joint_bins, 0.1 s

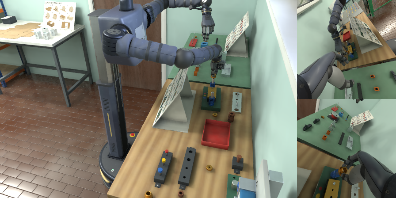R joints 80 -2 -99 67 93 -42 -15, 520 188 939, 0 0 -100, 18 98 0, 16, tips 14 29 124, 25 60 126, 7 60 126, -10 43 56, -22 42 51. L joints 103 90 -98 103 123 -75 -60, 418 400 1093, 0 0 -100, -33 94 0, 57, tips 15 -11 124, 24 -82 125, 6 -83 126, -10 -40 66, -21 -40 59. Torso joints 759. Base. Camera 582 -1195 1672, -28 78 -56, 95 32 -4

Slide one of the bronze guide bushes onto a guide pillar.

125 128 132 127 124 126 127 4 128 128 128 128 128 128 128 128 128 128 128 128 128 128 128 128 128 128 128 128 128 128 150 128 128 128 128 128 128 128 128 128 128 128 128 128 128 128 128 128 128 128
